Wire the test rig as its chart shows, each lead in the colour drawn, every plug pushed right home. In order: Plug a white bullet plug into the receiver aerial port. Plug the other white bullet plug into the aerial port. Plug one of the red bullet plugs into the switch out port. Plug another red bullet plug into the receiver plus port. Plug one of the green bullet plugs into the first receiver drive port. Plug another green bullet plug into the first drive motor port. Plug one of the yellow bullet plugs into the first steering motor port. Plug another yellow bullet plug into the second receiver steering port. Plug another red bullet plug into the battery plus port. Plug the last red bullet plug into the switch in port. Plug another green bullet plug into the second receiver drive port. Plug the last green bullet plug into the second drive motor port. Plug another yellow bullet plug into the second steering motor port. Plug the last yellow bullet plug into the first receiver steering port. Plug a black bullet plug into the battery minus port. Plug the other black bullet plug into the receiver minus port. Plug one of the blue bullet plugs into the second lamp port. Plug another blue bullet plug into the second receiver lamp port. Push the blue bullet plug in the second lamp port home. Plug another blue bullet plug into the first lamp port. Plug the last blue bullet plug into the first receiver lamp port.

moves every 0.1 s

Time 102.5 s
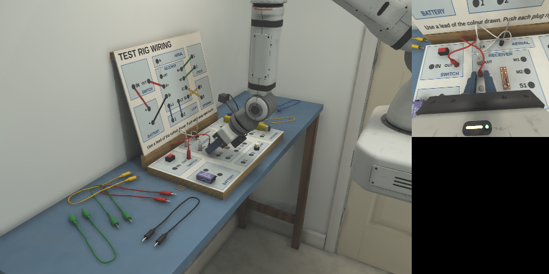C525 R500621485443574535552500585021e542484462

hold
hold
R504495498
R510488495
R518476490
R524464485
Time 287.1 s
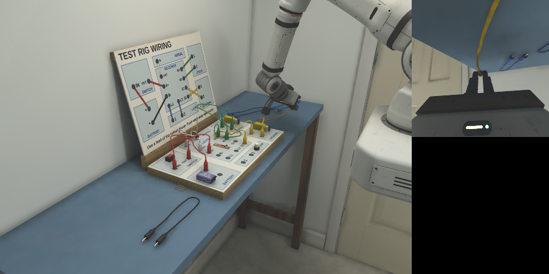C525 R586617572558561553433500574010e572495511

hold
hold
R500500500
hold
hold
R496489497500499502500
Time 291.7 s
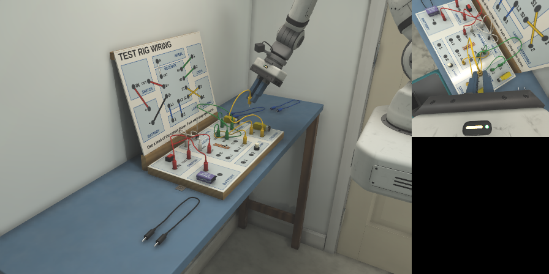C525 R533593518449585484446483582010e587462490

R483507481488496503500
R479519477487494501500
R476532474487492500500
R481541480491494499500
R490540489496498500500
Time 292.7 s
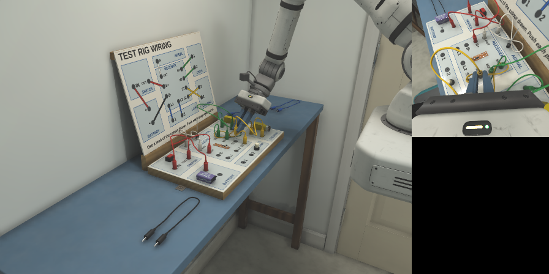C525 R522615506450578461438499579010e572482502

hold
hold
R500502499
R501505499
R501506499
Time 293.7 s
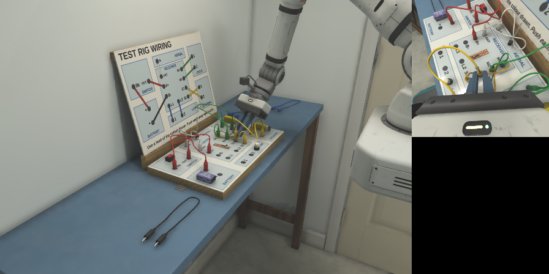C525 R523618506450578461438500578010e571485504

R500503500
hold
hold
R500504500
R500508500
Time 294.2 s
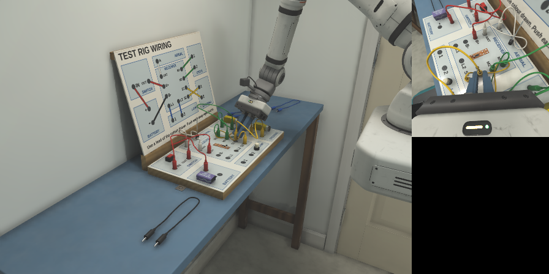C525 R523619506450578461438499579010e571486504

R500511500
R500512500
hold
hold
R500504499
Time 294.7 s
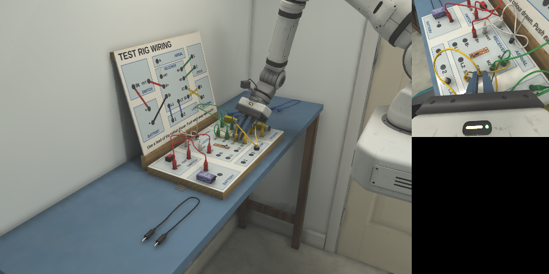C525 R523621506449577461438499579010e570488506

R500501499
R500500500
hold
R500500500
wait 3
R500500500500500500514
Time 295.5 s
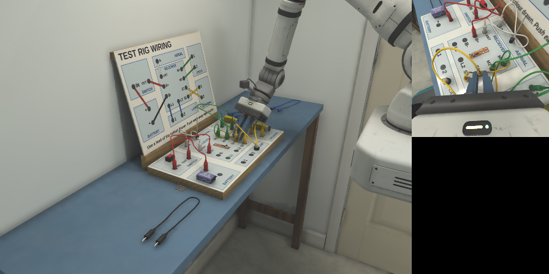C525 R523620506450578461438499579010e570487505

R500500500500500500507
hold
hold
hold
hold
R500499499
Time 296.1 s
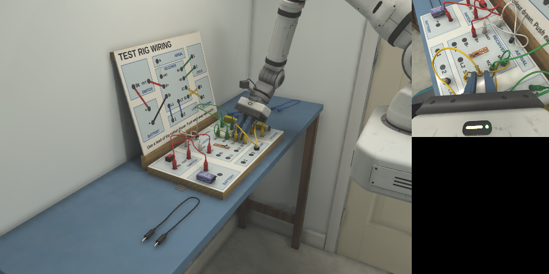C525 R522621506450578462438499579017e570487505

R500498499
hold
R501498500
hold
hold
hold
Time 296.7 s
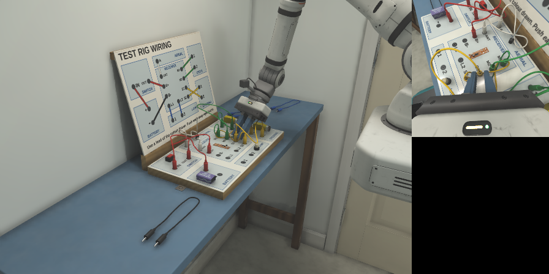C525 R522620506450578462438499579017e570486504

R500500499500499500483
hold
hold
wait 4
R500501500
R500505500
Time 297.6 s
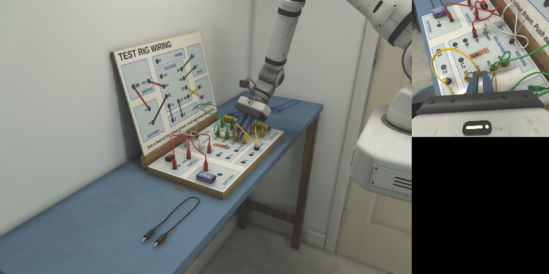C525 R522620506451578461437499578010e570486504

R500508500
R500509500
R500508500
R500504500
R500501500
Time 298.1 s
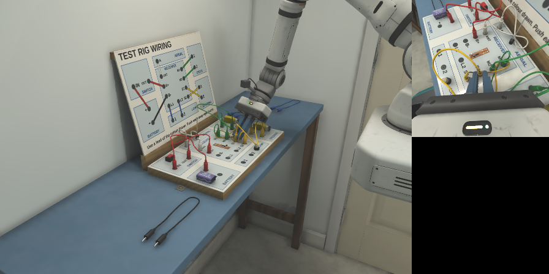C525 R523620506449577460437499578010e570487505

R500500500
hold
hold
hold
R500502500
R500505500
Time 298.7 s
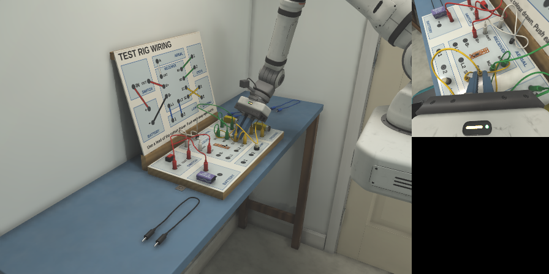C525 R523620506450578461437499578010e570487505

R500509500
R500510500
hold
R500505500
R500501500
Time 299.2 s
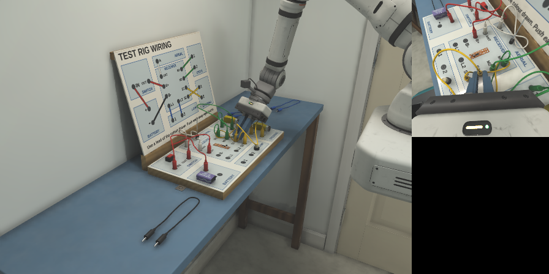C525 R523620506450577460438499578010e570487505

R500500500
hold
R500500500
hold
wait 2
R500496500
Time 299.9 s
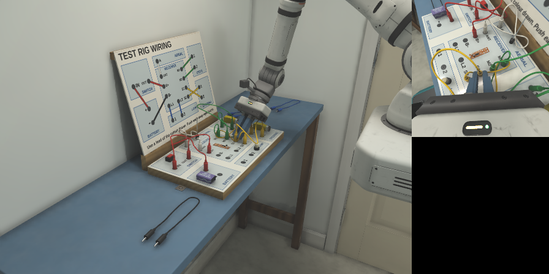C525 R523620506451578461437499578010e570487505

R500492500
R500486500
R500482500
R500487500
hold
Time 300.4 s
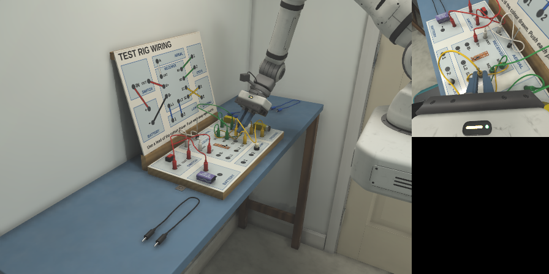C525 R523615506451578461438499578010e572482502

hold
hold
hold
R502503502
R503505504
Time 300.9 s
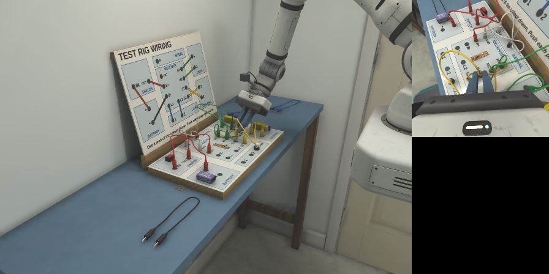C525 R523615507451578461437499578010e572482503

R502506504
R500504501
R497503493
R493501486
R491500482
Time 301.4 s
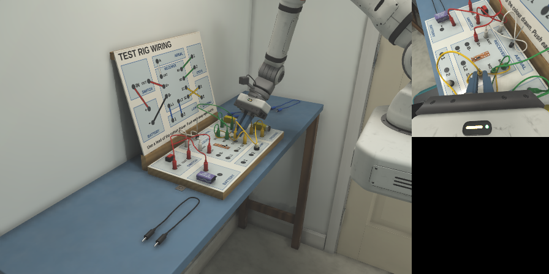C525 R521617504451578461438499578010e571484503

R491499482
R494498488
R498497496
R503495506
R507495513
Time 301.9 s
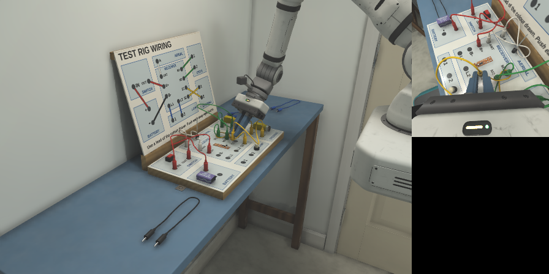C525 R520616502451578461437499578010e569482500

R509496516
R508499513
R504500508
hold
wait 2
R500501500
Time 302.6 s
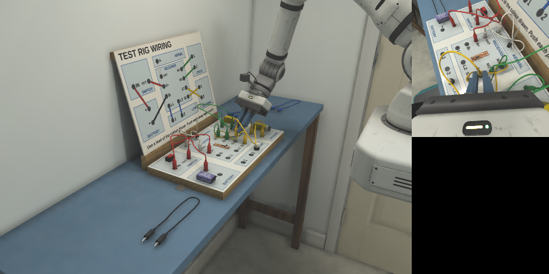C525 R523615506451578461437499578010e572483503

R500503500
R500505500
R500504500
R500504500
R501504500
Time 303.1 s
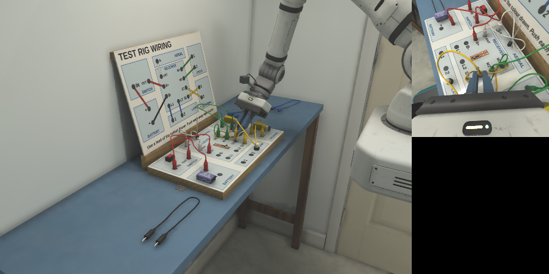C525 R522617506451578461438499578010e571484503

R501504500
R500504500
hold
hold
hold
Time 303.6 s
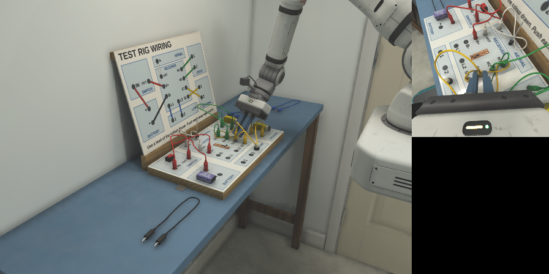C525 R523618506451578461437500578010e571485504

R500505500
R500508500
R500511500
R500512500
hold
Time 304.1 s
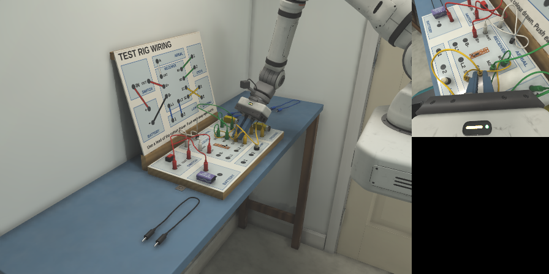C525 R523621506450577460437499578010e570487505

hold
R500503500
R500500500
R500499500
hold
